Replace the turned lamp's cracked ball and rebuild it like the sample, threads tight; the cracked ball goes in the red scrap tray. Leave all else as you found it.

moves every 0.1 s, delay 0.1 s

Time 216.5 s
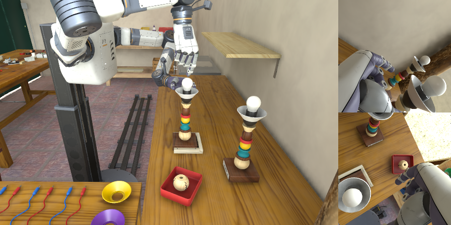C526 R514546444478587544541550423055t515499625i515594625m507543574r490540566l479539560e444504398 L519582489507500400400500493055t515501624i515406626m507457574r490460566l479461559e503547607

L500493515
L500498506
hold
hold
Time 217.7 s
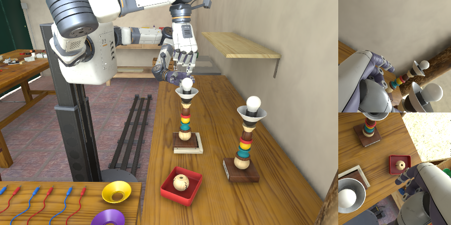C526 R513545443478587544541549423055t515499625i515594625m507543574r490540566l479539560e443504398 L519579494506500400400500494055t515501624i515406626m507457574r490460566l479461559e501546611

hold
hold
hold
hold
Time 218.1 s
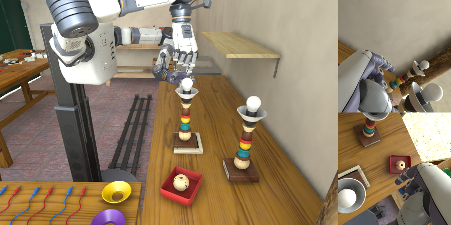C526 R513545443478587544541549423055t515499625i515594625m507543574r490540566l479539560e443504398 L519579494506500400400500494055t515501624i515406626m507457574r490460566l479461559e501546611

done
